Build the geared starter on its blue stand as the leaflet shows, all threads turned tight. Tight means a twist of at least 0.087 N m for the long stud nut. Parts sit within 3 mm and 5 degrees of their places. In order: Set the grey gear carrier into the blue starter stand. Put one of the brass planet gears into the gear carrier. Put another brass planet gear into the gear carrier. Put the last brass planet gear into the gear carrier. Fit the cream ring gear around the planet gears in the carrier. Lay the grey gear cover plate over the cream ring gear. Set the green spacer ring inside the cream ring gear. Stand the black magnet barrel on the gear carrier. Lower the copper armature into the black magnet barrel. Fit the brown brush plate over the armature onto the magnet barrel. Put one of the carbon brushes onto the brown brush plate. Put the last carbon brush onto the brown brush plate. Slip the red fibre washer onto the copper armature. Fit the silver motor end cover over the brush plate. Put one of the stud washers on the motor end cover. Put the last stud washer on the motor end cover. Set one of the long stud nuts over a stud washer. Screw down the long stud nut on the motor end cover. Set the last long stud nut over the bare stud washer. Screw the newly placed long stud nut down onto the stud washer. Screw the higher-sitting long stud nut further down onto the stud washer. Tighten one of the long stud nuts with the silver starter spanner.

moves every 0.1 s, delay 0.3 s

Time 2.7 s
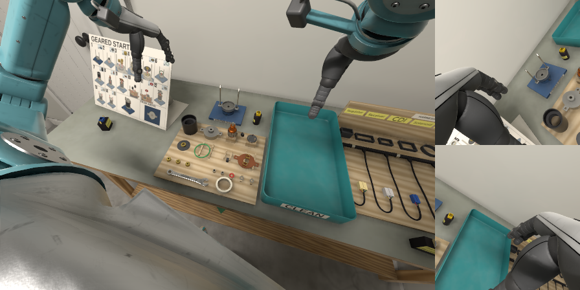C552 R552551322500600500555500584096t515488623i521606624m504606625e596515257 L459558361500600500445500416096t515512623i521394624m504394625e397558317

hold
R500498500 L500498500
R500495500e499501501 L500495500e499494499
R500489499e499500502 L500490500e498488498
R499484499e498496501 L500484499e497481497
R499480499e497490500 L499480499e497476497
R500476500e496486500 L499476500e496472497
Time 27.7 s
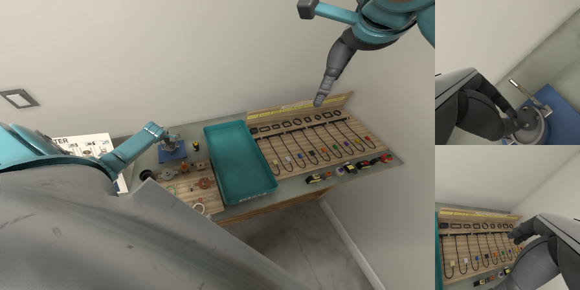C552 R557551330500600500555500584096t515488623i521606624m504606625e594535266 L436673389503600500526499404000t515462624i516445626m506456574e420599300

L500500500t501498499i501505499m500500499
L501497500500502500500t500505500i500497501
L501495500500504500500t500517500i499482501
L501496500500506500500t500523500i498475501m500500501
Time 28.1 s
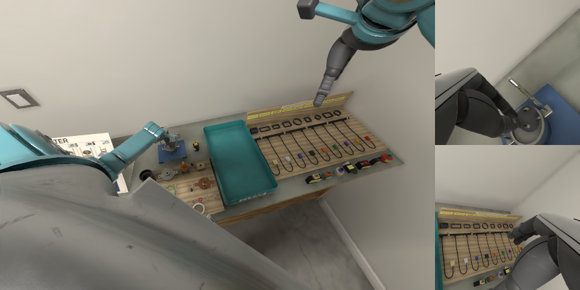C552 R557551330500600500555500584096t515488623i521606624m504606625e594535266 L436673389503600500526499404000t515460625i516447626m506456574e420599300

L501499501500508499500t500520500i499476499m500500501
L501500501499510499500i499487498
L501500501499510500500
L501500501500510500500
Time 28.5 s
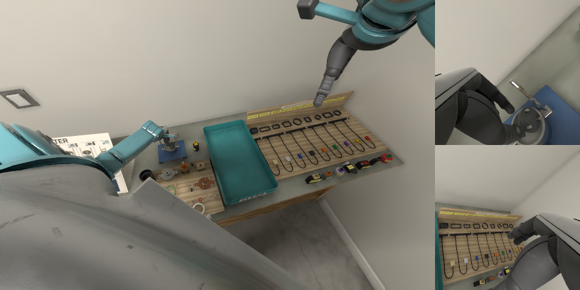C552 R557551330500600500555500584096t515488623i521606624m504606625e594535266 L437672389503600500520499402018t515477625i515430627m506456574e418598300

L501500500500510499500
L502500500500509499500
L502500500500509500500
L502500501499510500500
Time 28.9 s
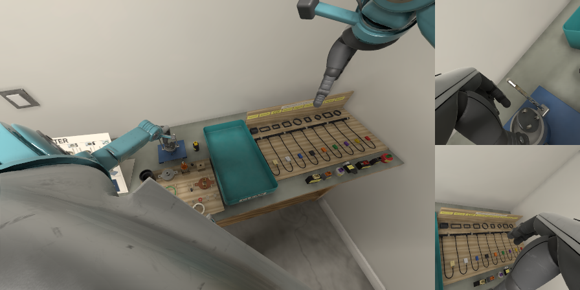C552 R557551330500600500555500584096t515488623i521606624m504606625e594535266 L437672389504600499506498400030t515484625i515422625m506456575e415596301

L501500501499510500500
L501500501500510499500
L501500500500509499500
L501500500500509499500
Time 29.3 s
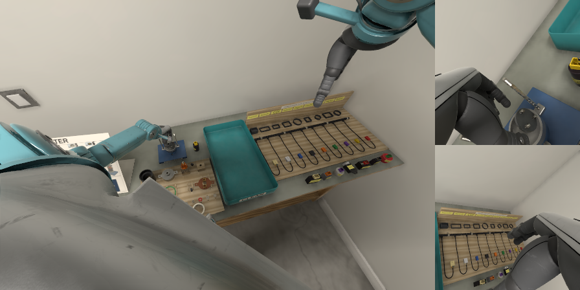C552 R557551330500600500555500584096t515488623i521606624m504606625e594535266 L438672389504600497492498400030t515485625i515422625m506456575e413593303

L501500501499510500500
L502500501499510500500
L502500501500509499500
L502500500500509499500
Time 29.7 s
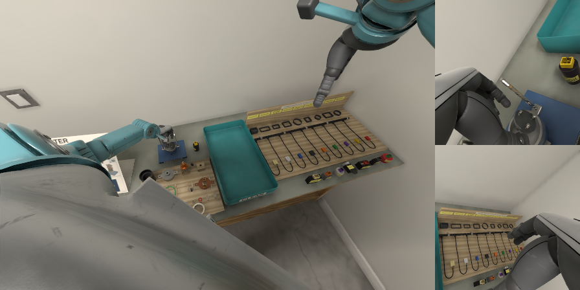C552 R557551330500600500555500584096t515488623i521606624m504606625e594535266 L438672389504600497478498402030t515485625i515422625m506456575e411590306

L501500500500510500500
L502500500500510500500
L501502500499509500500
L501507500499507500500
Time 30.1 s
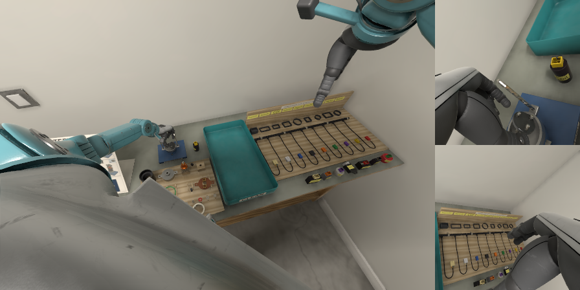C552 R557551330500600500555500584096t515488623i521606624m504606625e594535266 L439672389504600496465497406030t515485625i515422625m506456575e412588309

L501510500
L501508500
hold
L500500500
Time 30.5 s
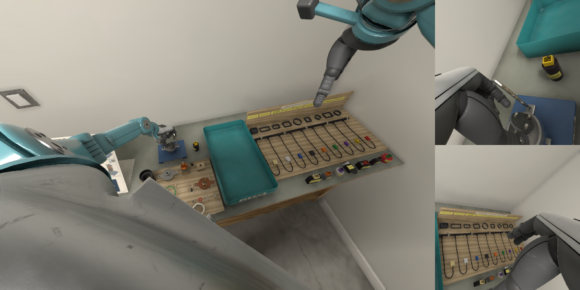C552 R557551330500600500555500584096t515488623i521606624m504606625e594535266 L439674389504600495454497411030t515485625i515422625m506456575e414588311

hold
hold
L500502500
L500505500499499500500
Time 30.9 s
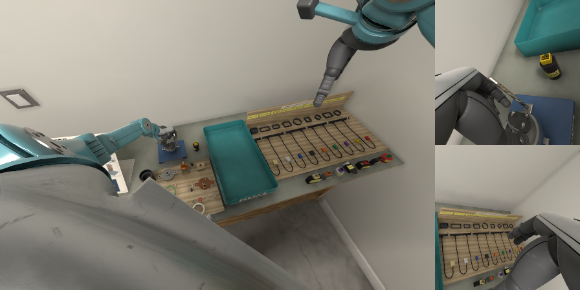C552 R557551330500600500555500584096t515488623i521606624m504606625e594535266 L439675389504600495454497411030t515485625i515422625m506456575e416589311

L501506499499497500500
L501506499499497500500
L500506500
L500505500500499500500
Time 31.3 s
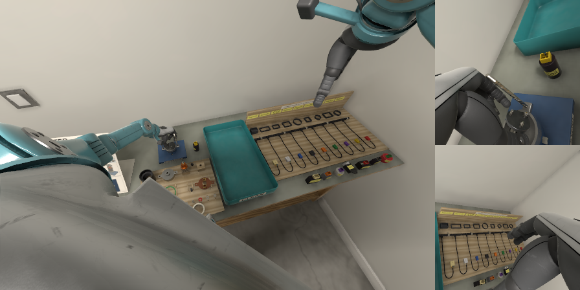C552 R557551330500600500555500584096t515488623i521606624m504606625e594535266 L439676389504600494455496411030t515485625i515422625m506456575e417589312

L500503500
hold
hold
Lt500497500
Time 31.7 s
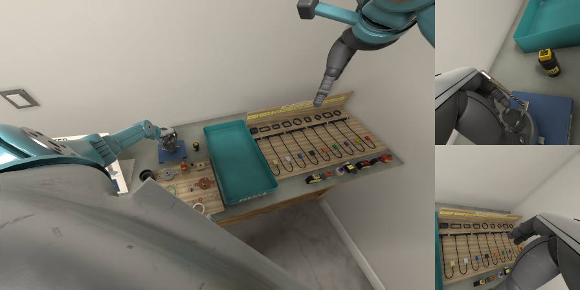C552 R557551330500600500555500584096t515488623i521606624m504606625e594535266 L440678389504600493458496410030t515485625i515422625m506456575e419590312

Lt500493500i500505500
hold
Lt500495500
Lt500495500i500505500
hold
Lt500500499i500501500
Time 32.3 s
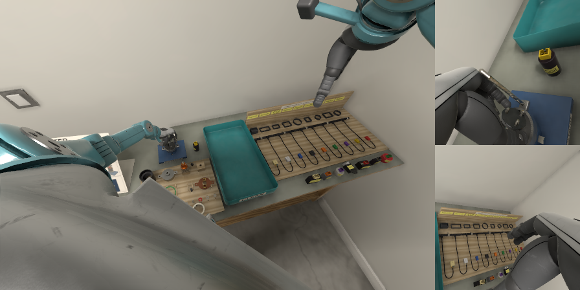C552 R557551330500600500555500584096t515488623i521606624m504606625e594535266 L440679389504600493458496410024t515480625i515425625m506456575e419590312

Lt500496499i501503500m500500499
Lt500492498i501507499m500500497
hold
Lt501492499i501508499m500500497
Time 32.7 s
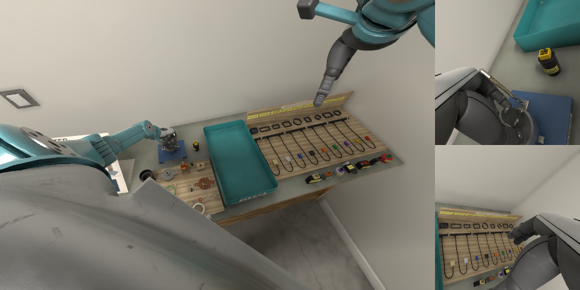C552 R557551330500600500555500584096t515488623i521606624m504606625e594535266 L439678389504600493458496410021t515478625i515427625m506456575e419590312

Lt501492499m500500497
Lm500500497
Lm500500497
L500498500
L500490500i500508498m500500497
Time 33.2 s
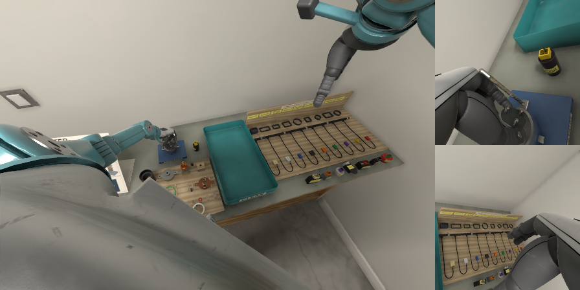C552 R557551330500600500555500584096t515488623i521606624m504606625e594535266 L439679389504600493458496410019t515476624i515428626m506456571e419590312

L500482500
L500476500
L500475500m500500497
L500474500
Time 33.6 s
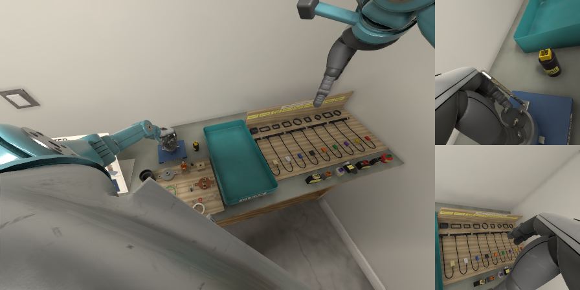C552 R557551330500600500555500584096t515488623i521606624m504606625e593535266 L439677389504600493458496410019t515476624i515428626m507456567e417590312

L501472500
L502464499m500499498
L505460497500498498500
L515470491500493493500e480481494
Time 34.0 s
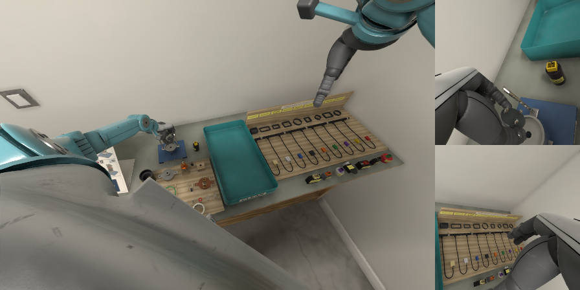C552 R557551330500600500555500584096t515488623i521606624m504606625e594535266 L439667389504600493458496409019t515477624i515428625m507456564e409584310

L524486485499489489500
L529500483499487486500
L531509482499486486500
L531513482500486486500
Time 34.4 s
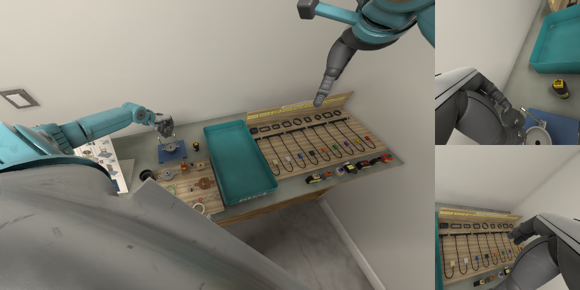C552 R557551330500600500555500584096t515488623i521606624m504606625e594535266 L442653388508600494461498408020t515477624i515428625m507455562e400576309

L531513482500486486500
L530514481500486486500
L530514481500486486500
L530513482500486486500
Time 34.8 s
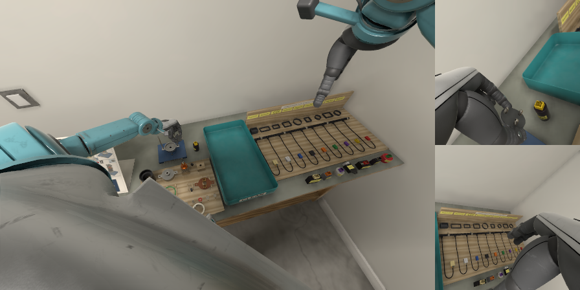C552 R557551330500600500555500584096t515488623i521606624m504606625e594535266 L456655380528596497480502402020t515477625i515428625m507455562e401584301

L531514481500486487500
L531514481500486487500
L531516481500486487500
L529522483500487487500
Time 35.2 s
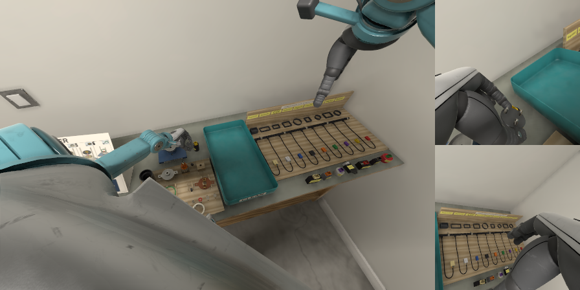C552 R557551330500600500555500584096t515488623i521606624m504606625e594535266 L469660373547588504501504400020t515477625i515428625m507455562e410598287

L525529485500489489500
L516530490500493493500
L507526496
L501515499
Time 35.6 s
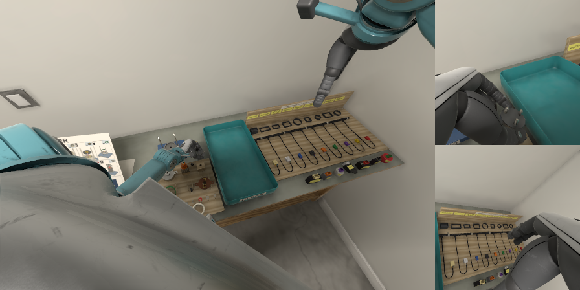C552 R557551330500600500555500584096t515488623i521606624m504606625e593535266 L482667366561578515521502402020t515477625i515428625m507455562e427609273

hold
hold
L500500500
L500504500
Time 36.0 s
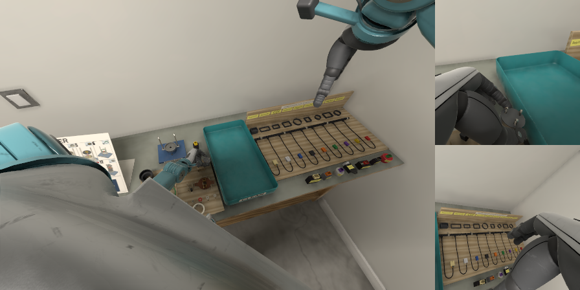C552 R557551330500600500555500584096t515488623i521606624m504606625e593535266 L487677363564574519527500404020t515477625i515428625m507455562e435612271

L501509501
L501511501
L500511500
L499509500
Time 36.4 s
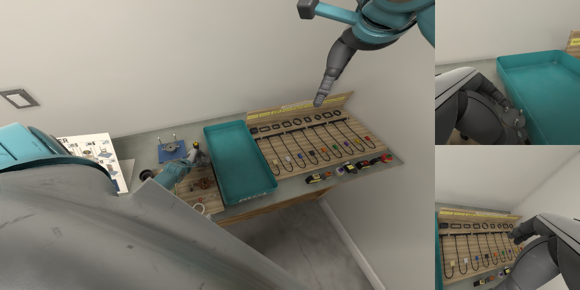C552 R557551330500600500555500584096t515488623i521606624m504606625e593535266 L487678363564574518527500404020t515477625i515428625m507455562e435612271

L497507499
L496504499
L496502499
L497500499
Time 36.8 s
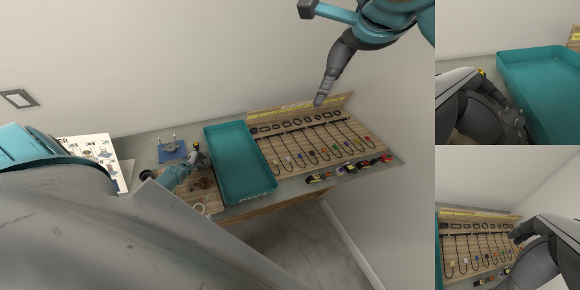C552 R557551330500600500555500584096t515488623i521606624m504606625e593535266 L487682363564574518527500404020t515477625i515428625m507455562e436612274

L498500499499500501500
L498500499
L498500499500500501500
L498500499500500501500
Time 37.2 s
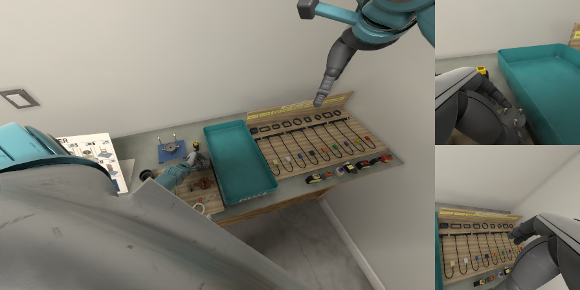C552 R557551330500600500555500584096t515488623i521606624m504606625e594535266 L485683363564574518527500404020t515477625i515428625m507455562e435611274

L500499500
L500499500499500501500
hold
L500500500500500501500
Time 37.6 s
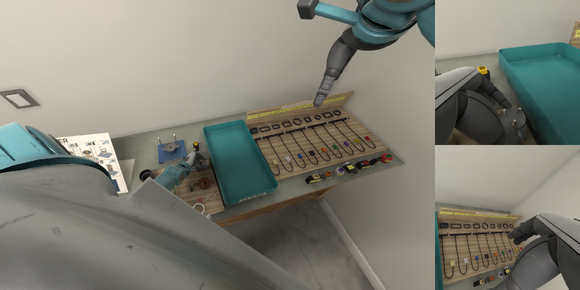C552 R557551330500600500555500584096t515488623i521606624m504606625e593535266 L485683363563575518527500404020t515477625i515428625m507455562e435611274

L500500500500500501500
L500500500500500501500
L500500500500500501500
L500500500500500501500
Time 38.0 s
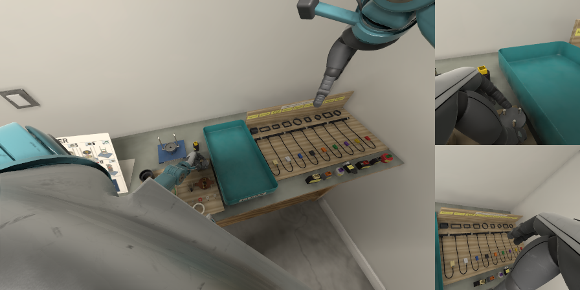C552 R557551330500600500555500584096t515488623i521606624m504606625e593535266 L485683363562576517527500404020t515477625i515428625m507455562e436612273

hold
L500500500500500501500
hold
L500499500499500501500
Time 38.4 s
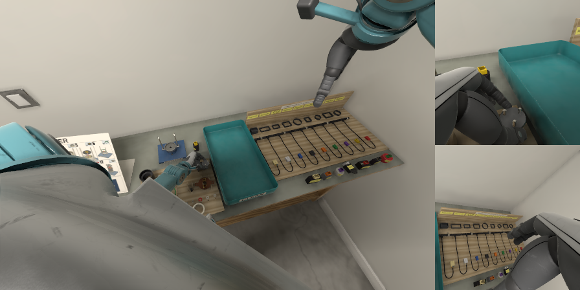C552 R557551330500600500555500584096t515488623i521606624m504606625e593535266 L485683363561577517527500404020t515477625i515428625m507455562e436612273

hold
L500500500500500501500
hold
L500500500500500501500
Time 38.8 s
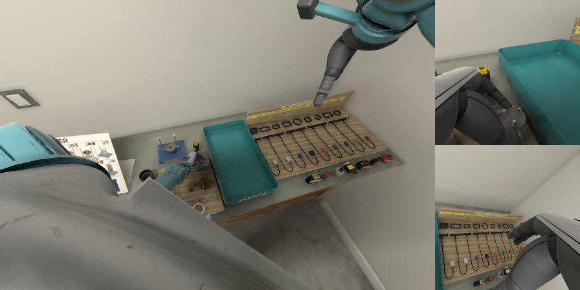C552 R557551330500600500555500584096t515488623i521606624m504606625e593535266 L485683363560578517527500404020t515477625i515428625m507455562e437612273

hold
L500499500500500501500t499492498i502508499
hold
L500500500499500501500
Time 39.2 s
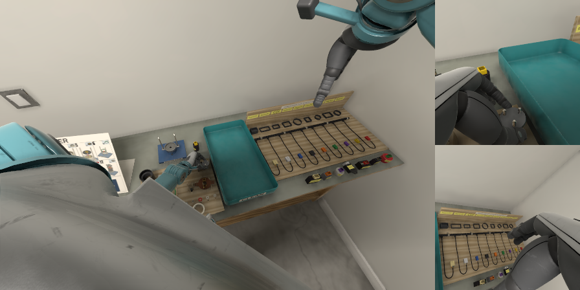C552 R557551330500600500555500584096t515488623i521606624m504606625e593535266 L485683363559579517527500404020t515477625i515428625m507455562e438612272

hold
L500500500500500501500
L500500500500500501500
hold
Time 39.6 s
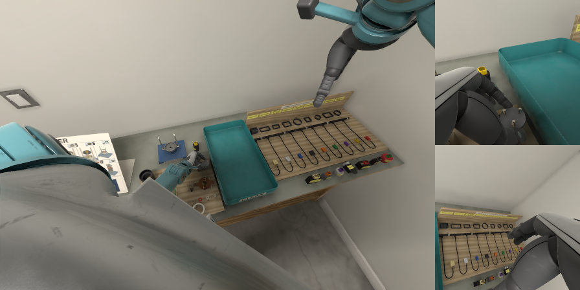C552 R557551330500600500555500584096t515488623i521606624m504606625e593535266 L485683363559579517527500404020t515477624i516428625m507455562e438612272

L499499500500500501500
hold
L500500500500500501500
Lt501492499
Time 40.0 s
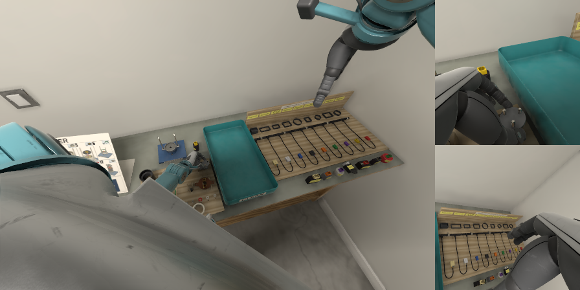C552 R557551330500600500555500584096t515488623i521606624m504606625e593535266 L485683363558580516527500404020t514477624i516428625m507455562e439612272

L500500500499500501500
hold
L500499500500500501500
hold
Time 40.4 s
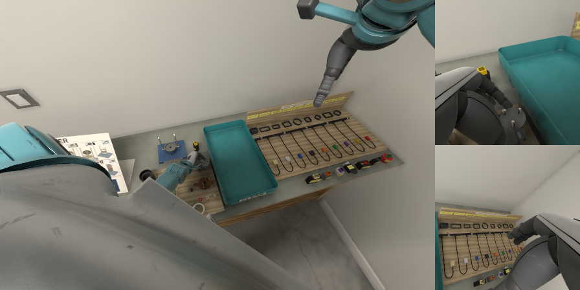C552 R557551330500600500555500584096t515488623i521606624m504606625e593535266 L485683363557581516527500404020t514477624i516428625m507455562e439612272

L500500500500500501500
hold
Lt502492498i500507498
L500499500500500501500
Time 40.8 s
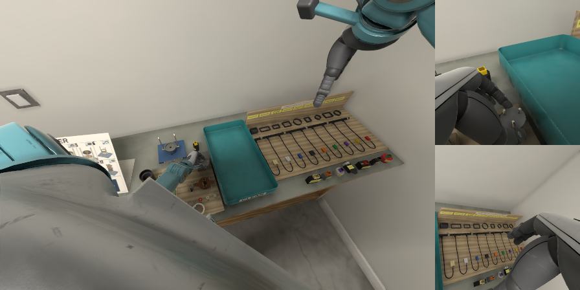C552 R557551330500600500555500584096t515488623i521606624m504606625e594535266 L485683363556582516527500404020t515477625i516428625m507455562e440612271

hold
L500500500499500501500
hold
L500500500500500501500
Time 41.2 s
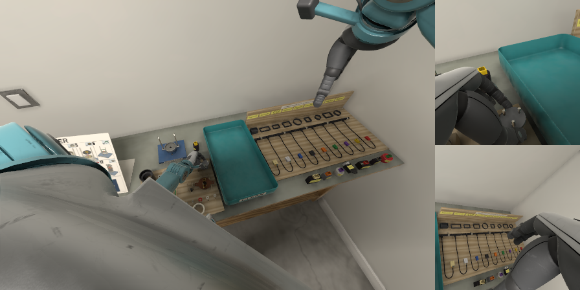C552 R557551330500600500555500584096t515488623i521606624m504606625e594535266 L485683363555582516527500404020t516476624i515428625m507455562e440612271

L500499500500500501500
hold
L500500500500500501500
hold
